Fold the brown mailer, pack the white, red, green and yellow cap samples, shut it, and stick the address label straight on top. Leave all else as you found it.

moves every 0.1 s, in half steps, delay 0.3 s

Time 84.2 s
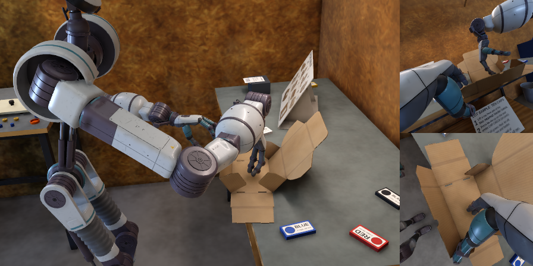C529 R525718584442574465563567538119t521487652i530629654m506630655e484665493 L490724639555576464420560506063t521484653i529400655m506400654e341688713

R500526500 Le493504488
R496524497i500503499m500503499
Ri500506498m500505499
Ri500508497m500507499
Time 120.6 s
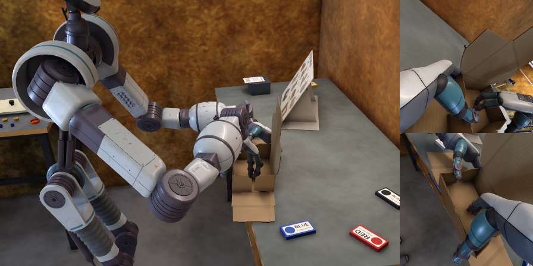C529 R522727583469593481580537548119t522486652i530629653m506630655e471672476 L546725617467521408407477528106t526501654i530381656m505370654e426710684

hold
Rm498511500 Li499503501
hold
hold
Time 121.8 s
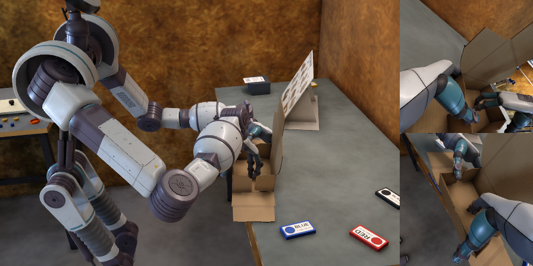C529 R522727583469593481580537548119t522486652i530629653m506630654e471672476 L546725617467521408407477528107t525501654i530379656m505370654e427710684

Li500499499
Rm499511499
Li501500500
Li500503501
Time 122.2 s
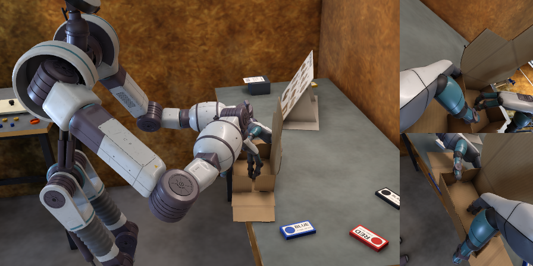C529 R522727583469593481580537548119t522486652i530629653m506630654e471672476 L546725617467521408407477528107t526502654i529380656m505370654e426710684

R497510495 Li500505501
R497486495 Li500504501
R501460497
R503438501m499503500 Li500501500
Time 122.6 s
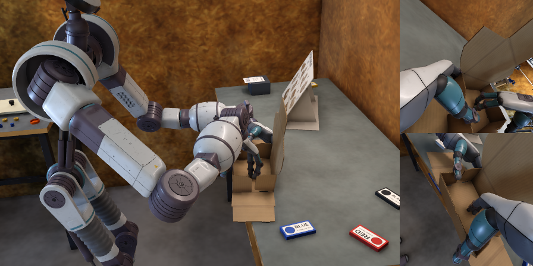C529 R522727583469593481580537548119t522486652i530629653m506630654e471672476 L546725617467521408407477528108t526502654i530378655m505370654e427710684

R500430500499502503500t500508501i500493501m501489501e519466497 Li500493498
R497434490504504498500t500511501i500489501m501483501 Li500491498
R494448476509508491500t500513501i500488501m501482500 L494518501496500493500i500491497
R493466461515512481500t499512500i500489500m500488500 Li500495498
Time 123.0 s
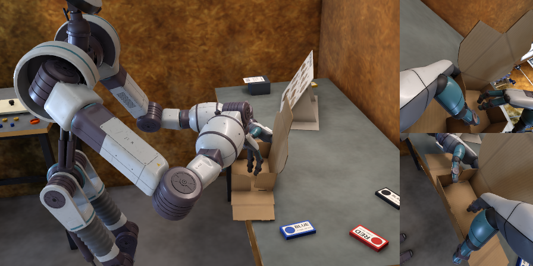C529 R522719582466592479578540547119t522486652i530630653m505641654e473669476 L546725617467521408407477528110t523506653i530381656m505370654e426710684

R490480451521516475500t500511500i500490500m500490500 Li500498499
R488486447522518473500t500511500i500489500m500490500 Li500502501
R488490447524520472500t500511500i500489500m500489500
R487494450521518471500t500511500i500489500m500489500 Lt484500497
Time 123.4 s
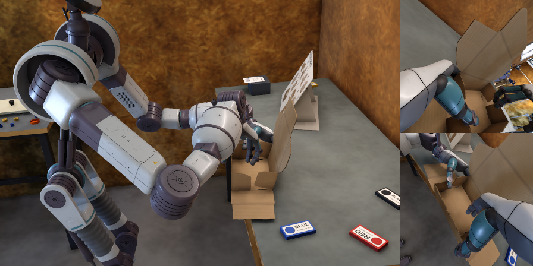C529 R521708578472595486583532545097t522501653i530616655m506621654e471665469 L546725617467521408407478528115t522506653i530371653m505370654e426710684

R487498450521520471500t500510500i500489500m500489500
R484504452517520468500t500509500i500495500m500489500 Li500503500
R480510454515522469500t500502500i500495500m500489500 Lt486500498i500504501
R478514458513522468500t500501500i500497500m500495500 Lt490500498i500505501
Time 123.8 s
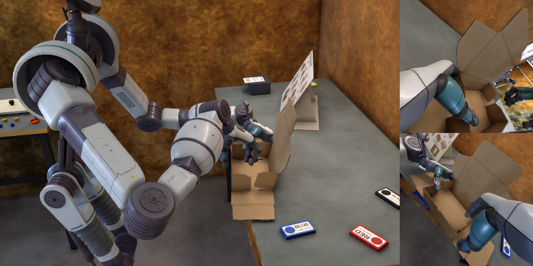C529 R520705568490600503593508537071t521514653i530602655m506608654e455666452 L546725617467521408407478528115t521506653i530372654m505370654e426710684

R477516460513524468500t500502500m500495500 Lt492500499i500507502
R477520460510524468500t500506499i500496499m500499499e415516468 Lt495500499i500507502
R477522456509524466500t500505499 Li499506502
R477526453508520464500t500501500i500499500m500501500 Lt497501499i499505501
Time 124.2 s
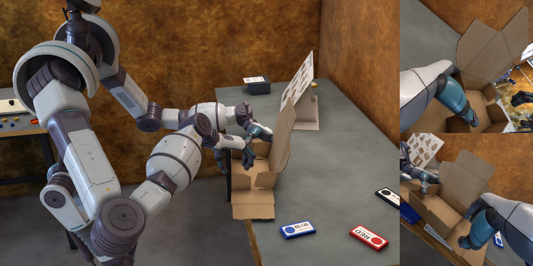C529 R517705559513598513596484522054t522520653i530594655m506596654e437668441 L546725617468521408406478528114t521507653i530376654m505370654e426710684

R478538446503514462500t500496501i500504501 Lt495501499i499502501
R480548441497506461500t500495501m500501501 Lt495501499i500499500
R482556437492502459500e416494474 Lt491500499
R482560435490500460500t500498500 Lt492501499i501497499
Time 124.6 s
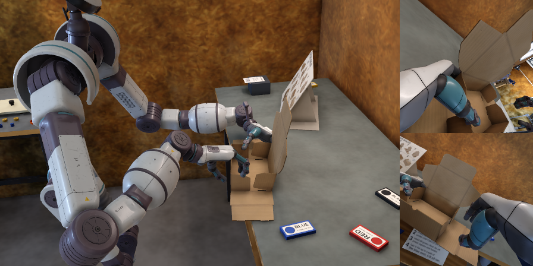C529 R514708551537591516592462506047t522525652i530591654m506595654e420671435 L546726617468521408406479528111t526507653i529383657m505370654e425710684

R484554445489498467500i500501500 Lt490501499i501496499
R487542459491498475500
R492526477496500484500 Lt490500499i500497499
R495516491
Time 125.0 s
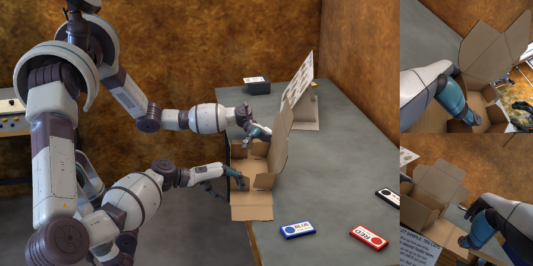C529 R511716538561579511579439505054t521521653i530595655m506596655e403670430 L546726617468521408406479528112t528507652i529381656m505370654e425711683

R499508498499500498500
Li500501500
R500504500 Lt490499499
Lt490499500
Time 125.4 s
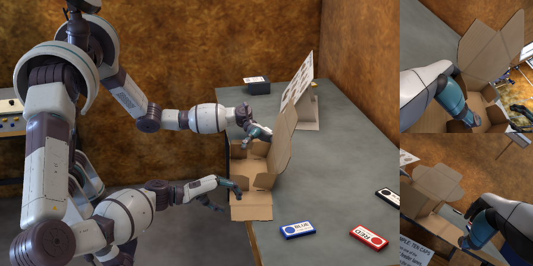C529 R510721532570571509570429508055t521520653i530596655m506596655e397670429 L546726617468521408406479528115t527508652i530377655m505370654e425711683

hold
R500502500 Lt490499500i500501500
R497502499 Li500502500
Lt489498499
R500502500 Li500502501
Lt489499500i500502501
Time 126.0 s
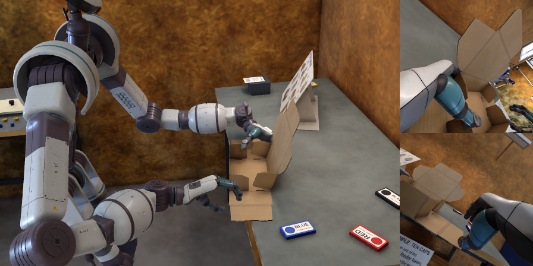C529 R510722532570571509570429508055t521520653i530596655m506596655e397670429 L546726617468521408406479528115t527509652i530378655m505370654e425710683

Li500503501
Li500503501
hold
hold
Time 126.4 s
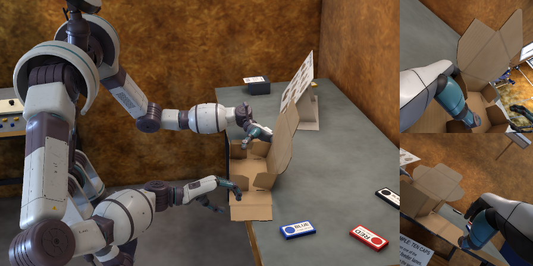C529 R509722532570571509570429508055t521520653i530596655m506596655e396670429 L546726617468521408406479528113t526509651i530380656m505370654e425710684

Lt489497499
Li500500499
Li500499499
Li500497499
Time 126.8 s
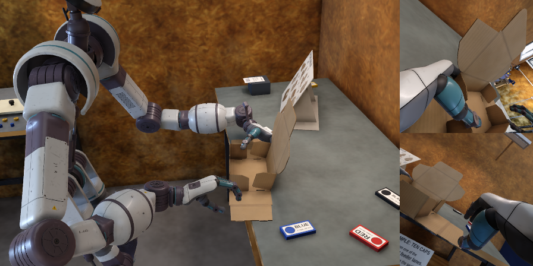C529 R509722532570571509570429508055t521520653i530596655m506596655e396670429 L545726617468521408406479528114t526510652i530382657m505370654e425710684

Li500495499
Li500497499
Lt490500500i500499500
hold
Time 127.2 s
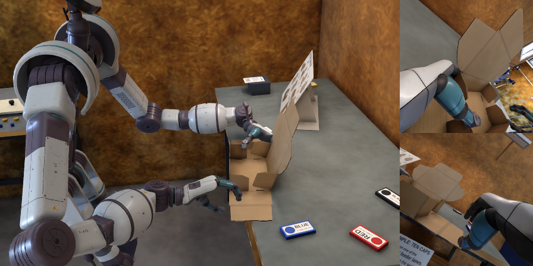C529 R509722532570571509570429508055t521520653i530596655m506596655e396670429 L546726617467521408406479528112t526508652i530381656m505370654e425710684

Li500502501
Li500503501
Lt489498499i499503501
hold
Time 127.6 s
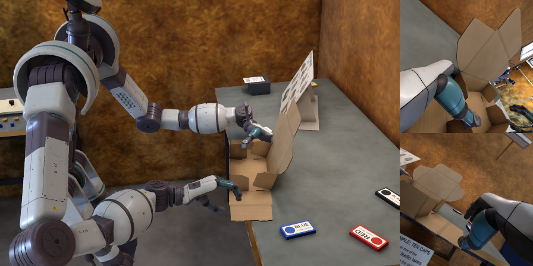C529 R509722532570571509570429508055t521520653i530596655m506596655e396670429 L546726617467521408406479528115t527509652i530378655m505370654e425710684

Li500503500
Li500501500
Li500501500
Li500495499
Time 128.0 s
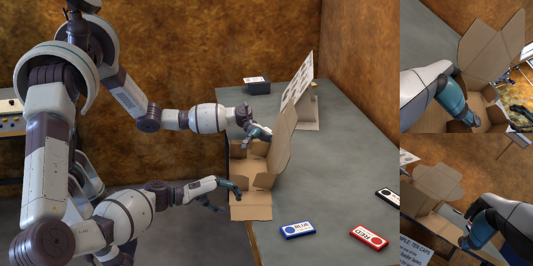C529 R509722532570571509570429508055t521520653i530596655m506596655e396670429 L546726617467521408406479528113t526509652i529380656m505370654e425710684

Li501495498
Lt490499500i501495499
Li501495499
Li500495499
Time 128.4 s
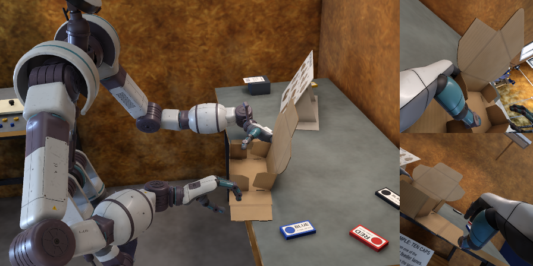C529 R509722532570571509570430508055t521520653i530596655m506596655e396670429 L546726617467521408406479528113t526508652i529381656m505370654e425710684

Li500498499
Li500501500
Lt489498499i500501500
Li500499500
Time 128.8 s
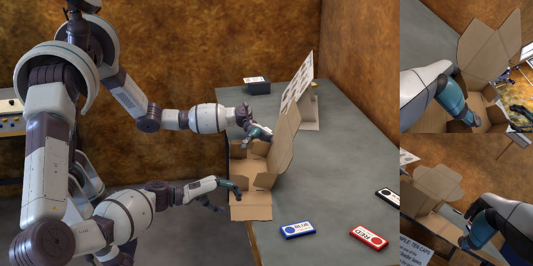C529 R509722532570571509570429508055t521520653i530596655m506596655e396670429 L546726617467521408406479528117t527509652i530374654m505370654e425710684

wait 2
Li500503501
Li500504501
Li500505501
Li500504501
Lt490500500
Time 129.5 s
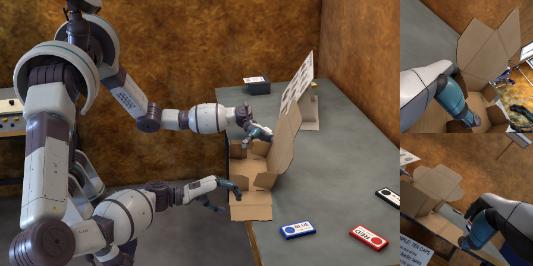C529 R509722532570571509570430508055t521520653i530596655m506596655e396670429 L546726617467521408406479528117t526508652i530373654m505370654e425710684

Li500503501
Li499503501
Li499503501
Li499503500
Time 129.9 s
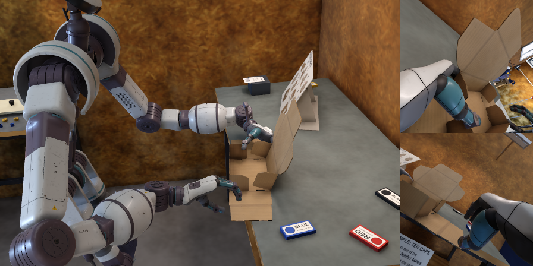C529 R509722532570571509570430508055t521520653i530596655m506596655e396670429 L546726617467521408406479528114t526508652i530377655m505370654e425710684

Li500503501
Li500503501
Li500503501
Lt489497500i501500500
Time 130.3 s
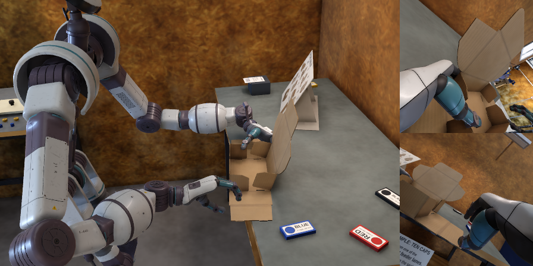C529 R509722532570571509570429508055t521520653i530596655m506596655e396670429 L546726617467521408406479528115t527510652i529381656m505370654e425710684

Li501498499
Li501497499
hold
Li500500501
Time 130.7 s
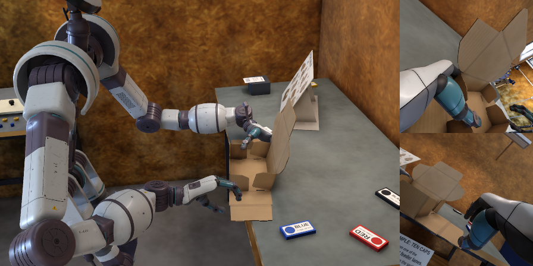C529 R509722532570571509570429508055t521520653i530596655m506596655e396670429 L546726617467521408406479528113t526510652i529383657m505370654e425710684

Li500501501
Lt489498499i499500500
Li500499499
Lt490498499i500495498
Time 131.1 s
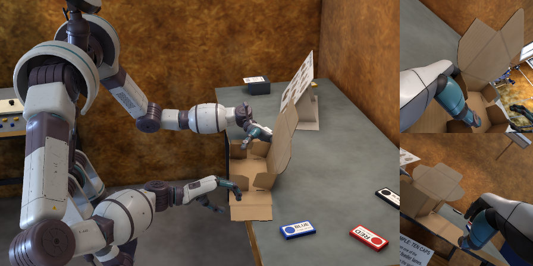C529 R509722532570571509570429508055t521520653i530596655m506596655e396670429 L545726617467521408406479528115t526510652i530379656m505370654e425710684

Li500491497
Li500488496
Li500487496
Lt490500499i500487495
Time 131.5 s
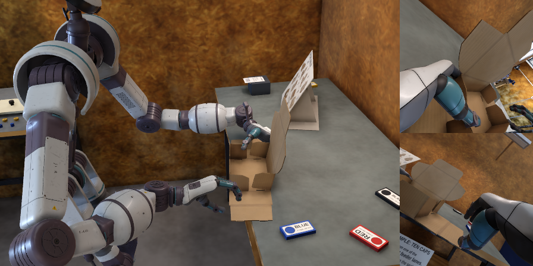C529 R509722532570571509570430508055t521520653i530596655m506596655e396670429 L546726617467521408406479528111t525508652i530383657m505370654e425710684

Li501489496
Li501491496
hold
hold
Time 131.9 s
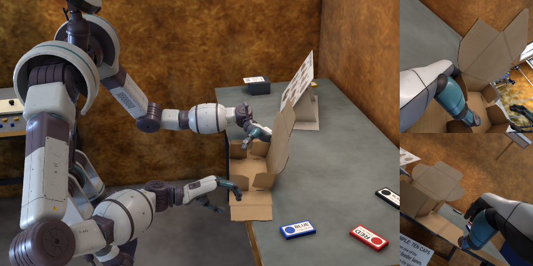C529 R509722532570571509570430508055t521520653i530596655m506596655e396670429 L546726617467521408406479528116t526507652i529373654m505370654e425710684

hold
hold
hold
hold
Li500495498
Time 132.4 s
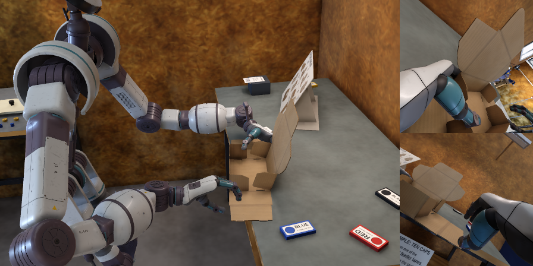C529 R509722532570571509570430508055t521520653i530596655m506596655e396670429 L546726617467521408406479528117t526507652i530370653m505370654e425710683

hold
Li500496498
Li500497499
Li500498499
hold
Li500502500
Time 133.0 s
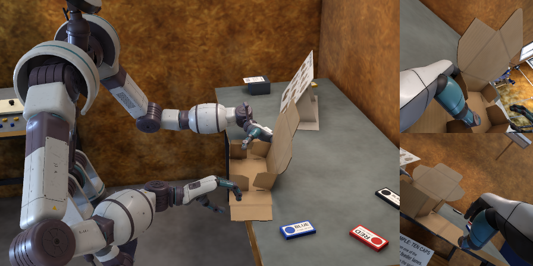C529 R509722532570571509570430508055t521520653i530596655m506596655e396670429 L546726617467521408406479528118t526507652i530368653m505370654e425710684

Li500503501
hold
Li500503501
hold
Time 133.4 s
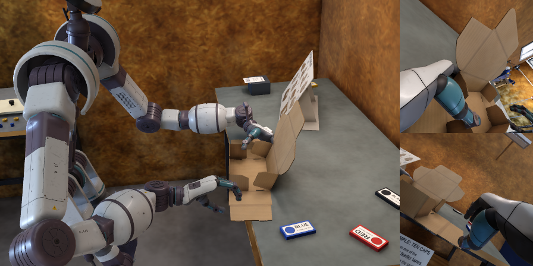C529 R509722532570571509570430508055t521520653i530596655m506596655e396670429 L546726617467521408406479528119t526508652i530368652m505370654e425710683

hold
Li500502501
hold
Li501501500
hold
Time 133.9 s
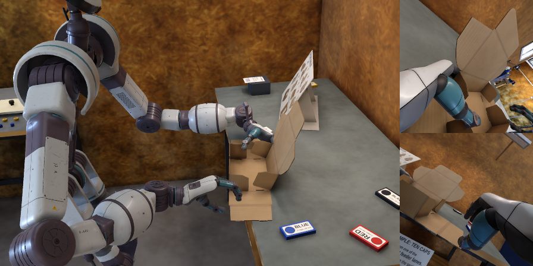C529 R509722532570571509570430508055t521520653i530596655m506596655e396670429 L546726617467521408406479528117t526508652i530371653m505370654e425710683

Li501501500
Li500499500
hold
hold
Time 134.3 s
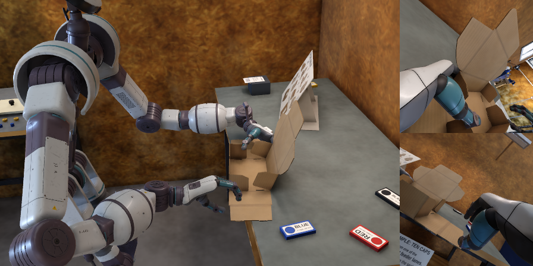C529 R509722532570571509570430508055t521520653i530596655m506596655e396670429 L546726617467521408406479528116t526508652i530372653m505370654e425710683

Li499502500
Li499503500
Li499504501
Li500500501
hold
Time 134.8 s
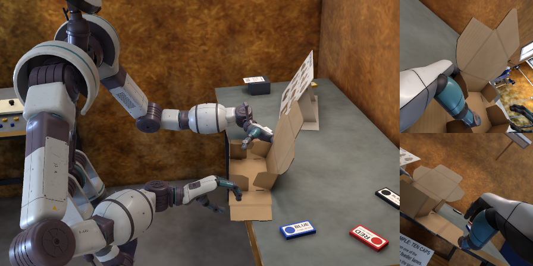C529 R509722532570571509570430508055t521520653i530596655m506596655e396670429 L546726617467521408406479528117t526508652i530372653m505370654e425710683

hold
Li500500499
hold
Li500498499
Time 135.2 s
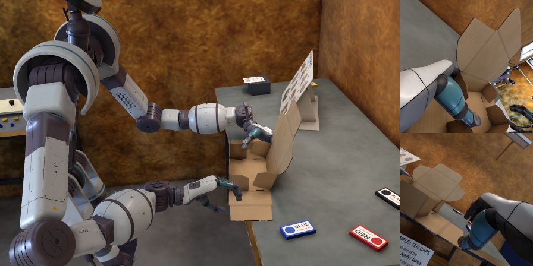C529 R509722532570571509570430508055t521520653i530596655m506596655e396670429 L546726617467521408406479528116t526508652i530372654m505370654e425710683

Li500499500
Li500501501
Li501500500
Li501499499
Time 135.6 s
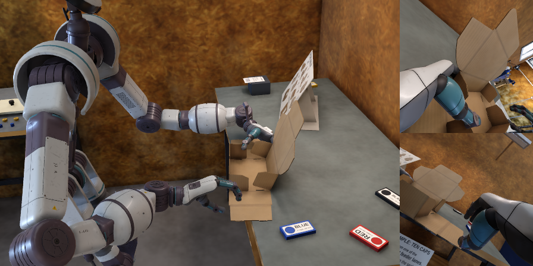C529 R509722532570571509570430508055t521520653i530596655m506596655e396670429 L546726617467521408406479528116t526508652i530372653m505370654e425710683

hold
Li500499500
hold
hold
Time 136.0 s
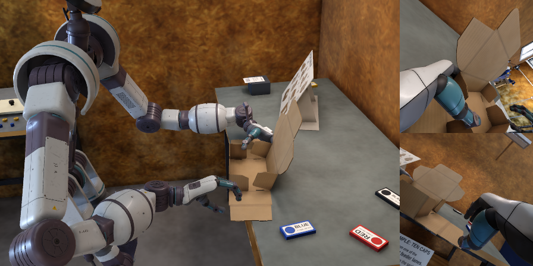C529 R509722532570571509570430508055t521520653i530596655m506596655e396670429 L546726617467521408406479528117t526508652i530372654m505370654e425710683

hold
Li499501500
Li499502500
Li499503500
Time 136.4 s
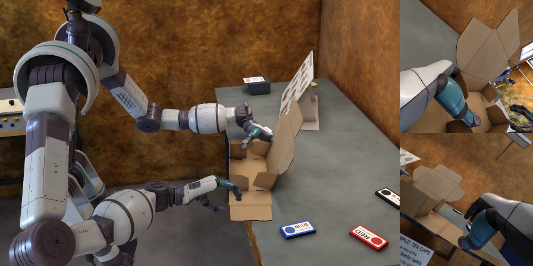C529 R509722532570571509570430508055t521520653i530596655m506596655e396670429 L546726617467521408406479528118t526508652i530370653m505370654e425710683

Li500501500
hold
hold
hold
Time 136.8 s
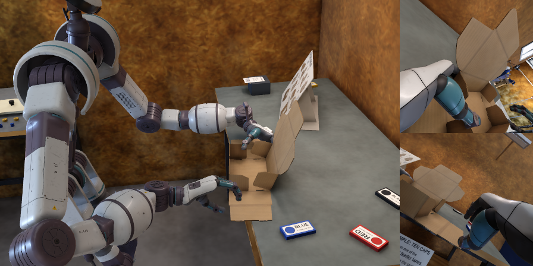C529 R509722532570571509570430508055t521520653i530596655m506596655e396670429 L546726617467521408406479528116t526508652i529372653m505370654e425710683

Li500503501
Li500504501
Li500506502
Li500506502
Li500506501
Li500505501
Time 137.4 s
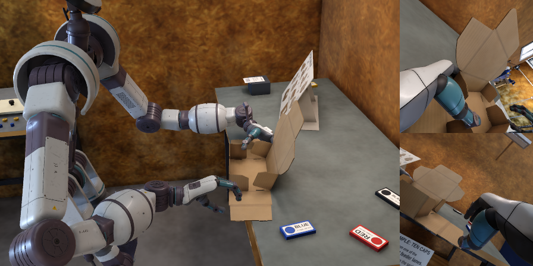C529 R509722532570571509570430508055t521520653i530596655m506596655e396670429 L546726617467521408406479528115t526508652i529375654m505370654e425710683

hold
Li500502501
hold
hold
hold
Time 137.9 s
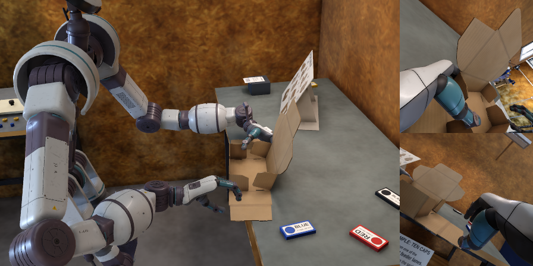C529 R509722532570571509570430508055t521520653i530596655m506596655e396670429 L546726617467521408406479528112t526508652i529381656m505370654e425710683

hold
hold
Li500499499
hold
hold
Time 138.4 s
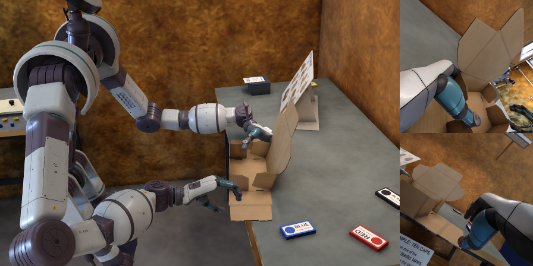C529 R509722532570571509570430508055t521520653i530596655m506596655e396670429 L546726617467521408406479528111t526508652i529383656m505370654e425710683

Li500497500
Li500497500
hold
Li501499499
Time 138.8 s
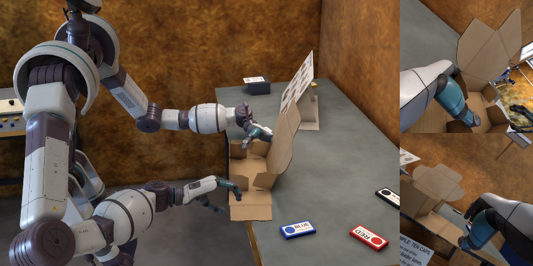C529 R509722532570571509570430508055t521520653i530596655m506596655e396670429 L546726617467521408406479528112t526508652i529381655m505370654e425710683

hold
Li500497499
Li500498500
hold
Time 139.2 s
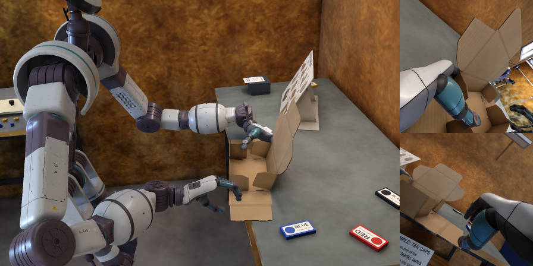C529 R509722532570571509570430508055t521520653i530596655m506596655e396670429 L546726617467521408406479528113t526508652i530379655m505370654e425710683

Li500499500
Li500498499
Li500499500
Li500501500
Li500498499
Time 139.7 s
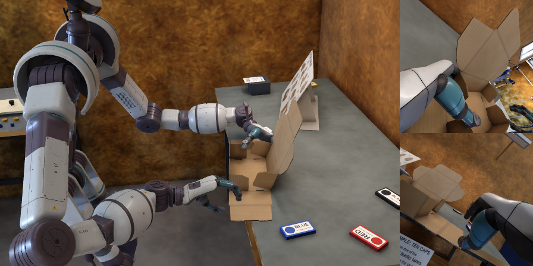C529 R509722532570571509570430508055t521520653i530596655m506596655e396670429 L546726617467521408406479528115t526508652i530376655m505370654e425710683

Lt489500499i500499500
Li500496499
Li500501501
Li500499500
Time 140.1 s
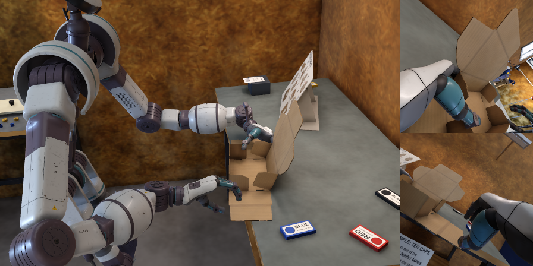C529 R509722532570571509570430508055t521520653i530596655m506596655e396670429 L546726617467521408406479528115t526508652i530375654m505370654e425710683

hold
Li500498499
Li500500499
Li500501500
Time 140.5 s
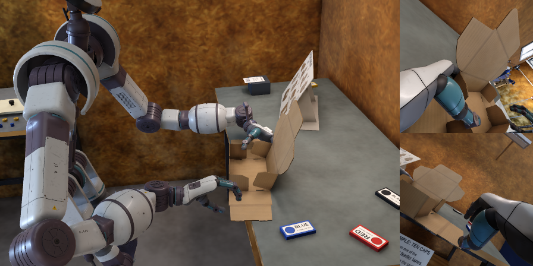C529 R509722532570571509570430508055t521520653i530596655m506596655e396670429 L546726617467521408406479528117t526508652i530372654m505370654e425710683

Li500501501
hold
Li500501500
hold
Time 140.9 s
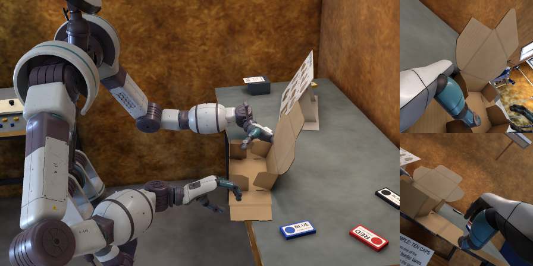C529 R509722532570571509570430508055t521520653i530596655m506596655e396670429 L546726617467521408406479528117t526508652i530371653m505370654e425710683

hold
Li500496498
hold
Li500493497
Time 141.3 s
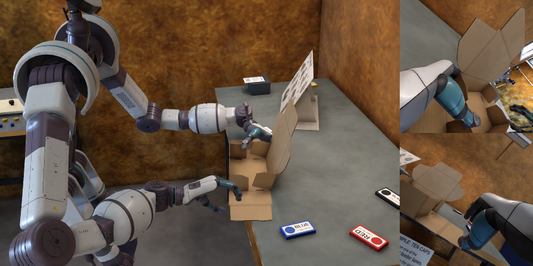C529 R509722532570571509570430508055t521520653i530596655m506596655e396670429 L546726617467521408406479528116t526508652i530374655m505370654e425710683

Li500492497
Li500491496
hold
Li500492497
hold
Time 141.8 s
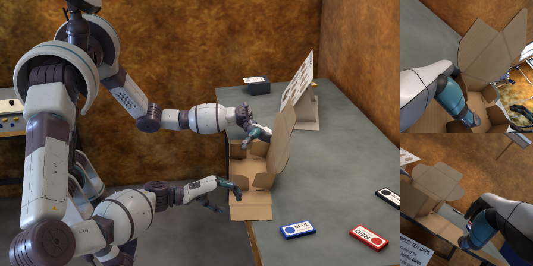C529 R509722532570571509570430508055t521520653i530596655m506596655e396670429 L546726617467521408406479528116t526508652i530374655m505370654e425710683

hold
hold
hold
hold
